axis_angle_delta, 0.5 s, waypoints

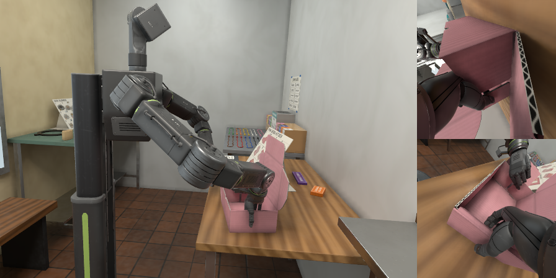R 465 -135 34, -1 -20 -98, 4 98 -20, 47, tips 13 13 104, 17 72 106, 3 74 105, -11 70 102, -23 68 92. L 503 101 55, 90 10 -44, -9 100 4, 0, tips 13 -31 104, 14 -41 105, 5 -38 53, -9 -36 47, -18 -35 43. Base. Camera 234 -1055 503, 8 98 -19, 100 -7 4

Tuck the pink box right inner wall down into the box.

right position: 0.0 -0.5 -0.2; rotation: -0.97 0.22 0.04 0.3; gripper: 3.9; thumb: 0.0 0.5 0.0; index: 0.0 -0.3 0.0; middle: 0.0 -0.1 0.0; ring: 0.0 -0.3 -0.1; little: 0.0 0.2 0.0
left position: 0.0 0.0 -0.2; rotation: 0.08 -0.99 0.06 0.4; thumb: 0.8 -2.9 -1.5; index: 0.5 2.3 -1.3; middle: 0.0 0.0 0.0; ring: 0.0 0.0 0.0; little: 0.1 0.1 0.1
base: 0.0 0.0 0.0
